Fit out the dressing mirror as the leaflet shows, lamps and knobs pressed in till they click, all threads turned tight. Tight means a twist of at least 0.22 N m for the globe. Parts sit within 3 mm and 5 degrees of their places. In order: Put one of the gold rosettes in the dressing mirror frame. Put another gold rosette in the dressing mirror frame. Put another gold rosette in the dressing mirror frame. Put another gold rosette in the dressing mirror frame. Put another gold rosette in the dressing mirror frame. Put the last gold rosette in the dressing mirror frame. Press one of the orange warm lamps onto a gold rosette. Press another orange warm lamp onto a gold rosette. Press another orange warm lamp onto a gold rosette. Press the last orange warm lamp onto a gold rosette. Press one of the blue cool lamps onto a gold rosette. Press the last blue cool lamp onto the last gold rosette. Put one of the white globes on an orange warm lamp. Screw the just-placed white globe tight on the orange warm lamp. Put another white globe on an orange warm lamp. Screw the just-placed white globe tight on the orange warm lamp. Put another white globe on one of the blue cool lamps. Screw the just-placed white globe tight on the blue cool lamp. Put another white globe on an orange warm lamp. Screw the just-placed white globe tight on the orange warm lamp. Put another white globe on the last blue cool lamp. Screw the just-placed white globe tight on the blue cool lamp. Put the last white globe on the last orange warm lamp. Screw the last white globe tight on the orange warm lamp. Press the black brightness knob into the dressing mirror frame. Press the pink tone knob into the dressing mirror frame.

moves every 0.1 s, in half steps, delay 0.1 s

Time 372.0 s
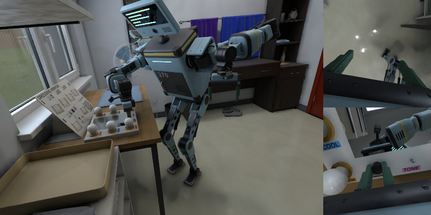C523 R444605474500600500476500597023e411553544 L569574444500600500406500533110e635501483

R499496502
hold
R500498500
R500498500
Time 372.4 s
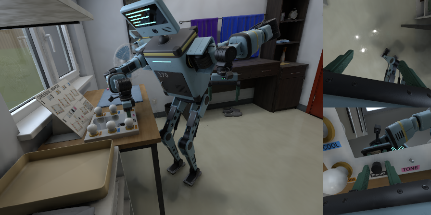C523 R444604475500600500477500597038e411553544 L569574445500600500406500534110e635501483

hold
R500492500
R500472500
R494450508
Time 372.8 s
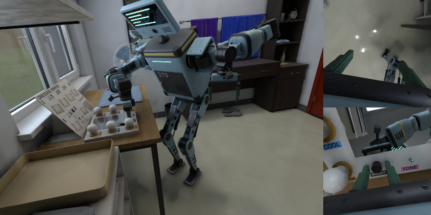C523 R444603475500600500476500597038e411553544 L569574444500600500406500534110e635501483

R486430527
R475428551
R466440574
R459460591500502500500
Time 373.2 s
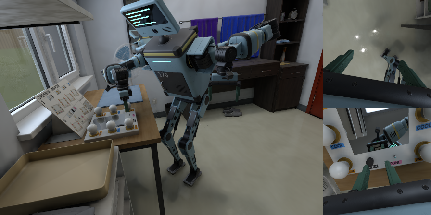C523 R440589482500600500476500597038e406547548 L569574444500600500406500534110e635501483

R455476600e444472592
R454486602e448468600
R456492603e459482605
R455498605e468494609
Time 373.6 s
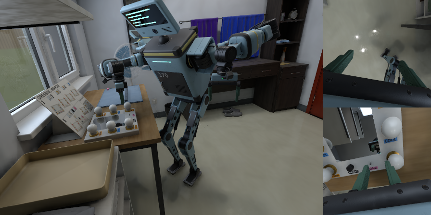C523 R429583506500600499477501597038e392541573 L569574444500600500406500533110e635501483

R455502605e476496612
R453502604502502501500
R454500602
R453500604
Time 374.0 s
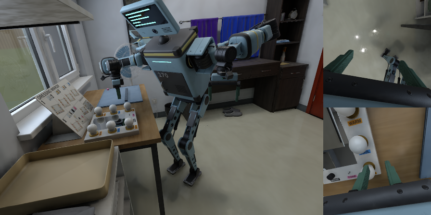C523 R420584526500600499478501598038e388540591 L569574444500600500406500534110e635501483

R454500602
R455500605503500499500
R455500605
R455500605502500501500
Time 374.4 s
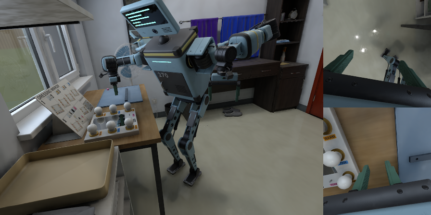C523 R410584548500600500478500598038e390538618 L569574444500600500406500534110e635501483

R454498602
R453500604502502501500
R453500604
R454498602
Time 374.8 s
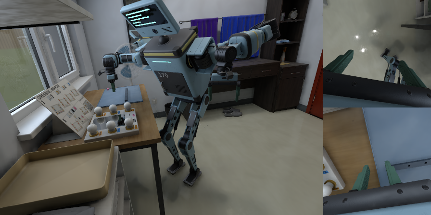C523 R400584570500600499479500598038e401532644 L569574444500600500406500533110e635501483

R456498603
R456500603503500499500
R455500605e569476552
R453498604e566482545
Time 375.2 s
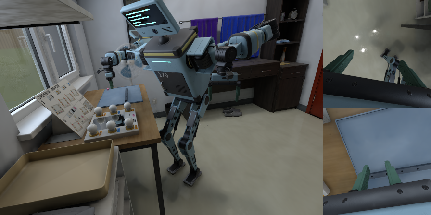C523 R389584595500600500479500598038e421523664 L570574444500600500406500533110e635501483

R454498602502502501500e558482535
R454500602e551484528
R455500605e546486522
R455498605e537490516
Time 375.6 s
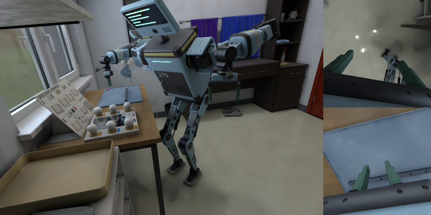C523 R380584614500600500480500598038e430520670 L569574444500600500406500534110e635501483

R457498601e528494512
R454500602e520496509
R454500602503502499500e511500505
R457500601e503504502
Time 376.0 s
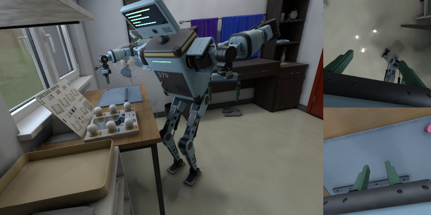C523 R370584636500600499481500598038e436519673 L569574444500600500406500533110e635501483

R454502602e496506499
R454506602500500500500e486506495
R454510602e481510492
R456518599e472514488
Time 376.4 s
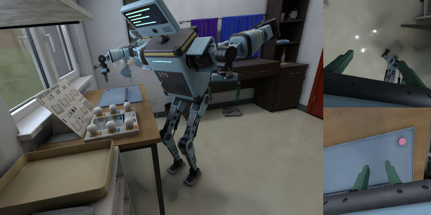C523 R360584658500600499482501598038e435520673 L569574444500600500406500534110e635501483

R459532591e463518484
R467540577
R477544547
R488538521
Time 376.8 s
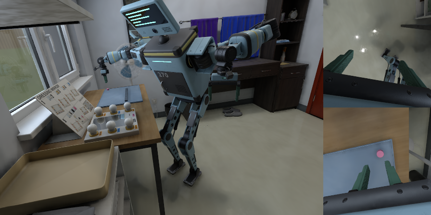C523 R352591677500600499482501598038e428523670 L569574445500600500406500533110e635501483

R495520507
hold
hold
hold
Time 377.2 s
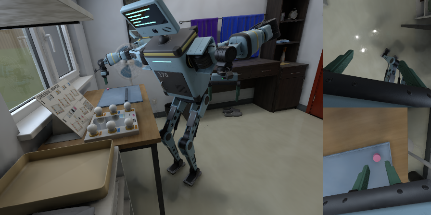C523 R351595678499600500481500598038e426525668 L569574444500600500406500534110e635501483

hold
R499500497
hold
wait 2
R500520500
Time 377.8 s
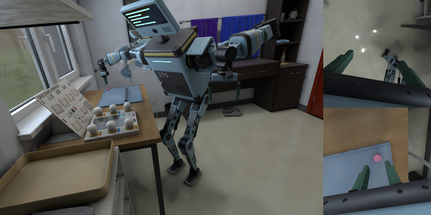C523 R351595678499600500481500598038e426525668 L569574444500600500406500534110e635501483

R500542500
R499558502
R501564503
R501554503
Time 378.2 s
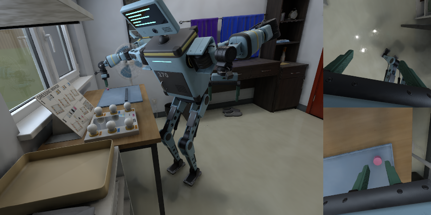C523 R351603678500600500482500598038e424526667 L569574444500600500406500534110e635501483

R500536500e489516495
R500518500
R500506500500500500500
hold
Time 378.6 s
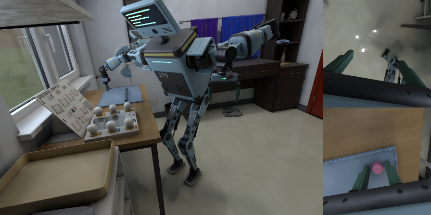C523 R351611678500600500482500598038e422529666 L569574445500600500406500534110e635501483

hold
R500500500500500500462
hold
hold
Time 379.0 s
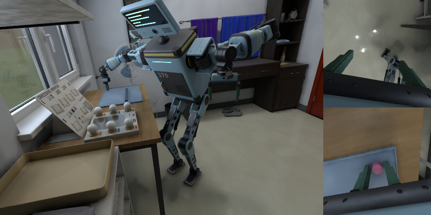C523 R351611678500600500482500598027e422529666 L569574444500600500406500533110e635501483

hold
hold
hold
R498478499
R499454497
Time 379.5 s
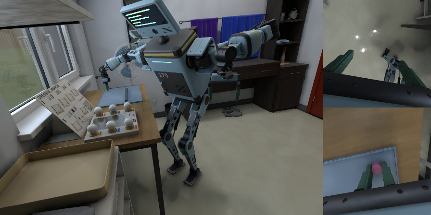C523 R351611678500600500482500598022e422529666 L569574444500600500406500534110e635501483

R501426488
R501410474
R503410453e523484513
R505420433
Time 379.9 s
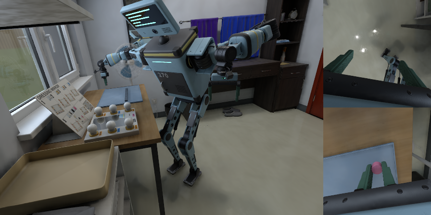C523 R351595674499600500482500598022e426525668 L569574445500600500406500534110e635501483

R507440412
R510464400
R513484393
R516496392
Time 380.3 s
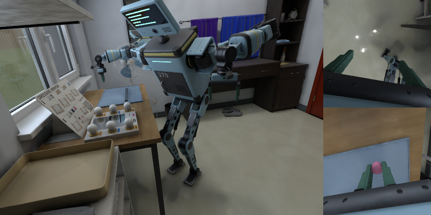C523 R353583655500600500481500598022e429522670 L569574444500600500406500534110e635501483

R517500390498498499500e486508493
R521500388e484510491
R522502391e479508488
R525502393e474510485
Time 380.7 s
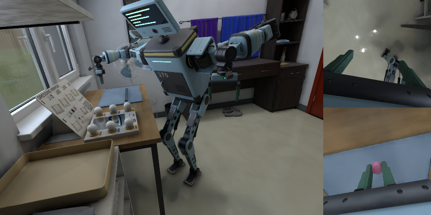C523 R358583631500600500481500598022e426522668 L569574444500600500406500534110e635501483

R528500393
R529502394499498502500
R532502393
R534500395
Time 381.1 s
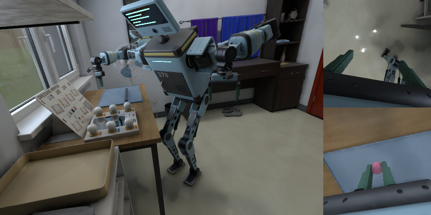C523 R364583609500600501480499598022e419524664 L569574444500600500406500534110e635501483

R538500395498500499500
R539502398
R540502399
R543500399498498499500
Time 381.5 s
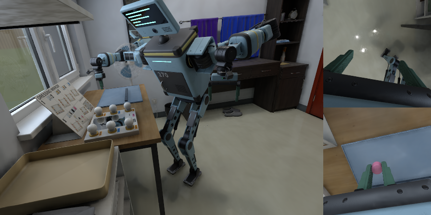C523 R373583586500600500480500598022e410527655 L569574445500600500406500534110e635501483

R546500398
R549500400
R551500402
R551500404e457516422
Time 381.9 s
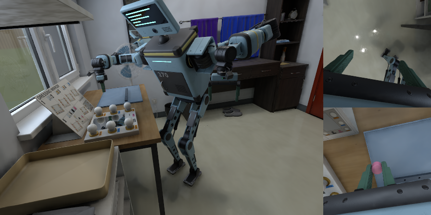C523 R383583565500600500479500598022e400533642 L569574444500600500406500534110e635501483

R556502405498498499500
R558500406
R562500407
R561500408
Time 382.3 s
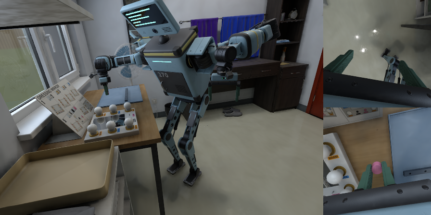C523 R396583545500600500478500597022e391537623 L569574444500600500406500534110e635501483

R564500408e481510397
R566500412
R567500413497498501500
R569500414
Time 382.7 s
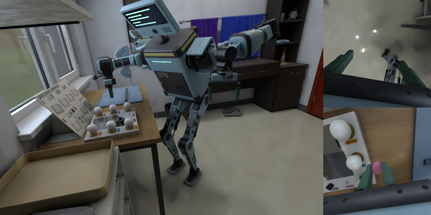C523 R410583525500600501478499597022e388540601 L569574444500600500406500534110e635501483

R571500415
R572502416
R575512420498500499500
R574524425e531508405
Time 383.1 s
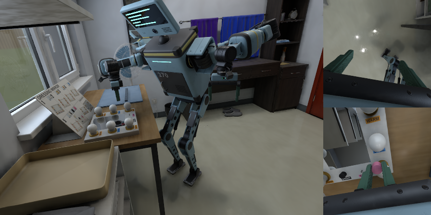C523 R425583507500600500477500597022e390542578 L569574444500600500406500533110e635501483

R564542435
R552556449498498499500
R533560469
R515548486
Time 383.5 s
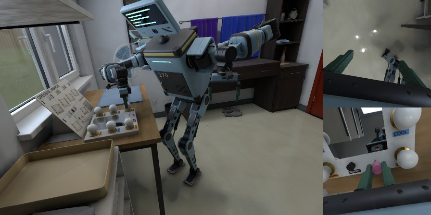C523 R438593495500600500476500597022e397546561 L570574444500600500406500534110e635501483

R505526496
hold
hold
hold
hold
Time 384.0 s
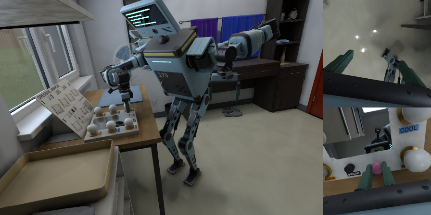C523 R439598494500600500476500597022e399550559 L569574444500600500406500533110e635501483

hold
R499498502
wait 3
R502502501501500498500
R503508499
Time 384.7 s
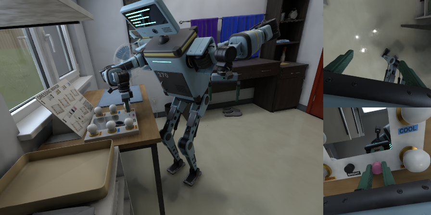C523 R439598494500600500476500597022e399549559 L569574444500600500406500533110e635501483

R504510501502500497500
R504512501
R504510501501500496500
R503512499
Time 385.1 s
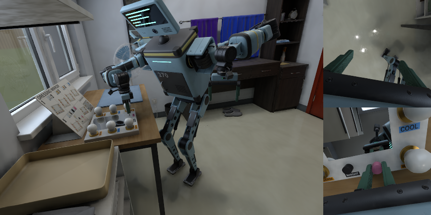C523 R440600494503600501476500597022e399551559 L569574444500600500406500534110e635501483

R500510500499500497500
R500510500
R500510500
R502512501
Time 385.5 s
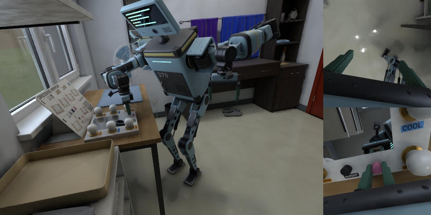C523 R440602494504600501476500597022e399552560 L569574444500600500406500534110e635501483

R502512501
R500510500
R500510500
R500512500
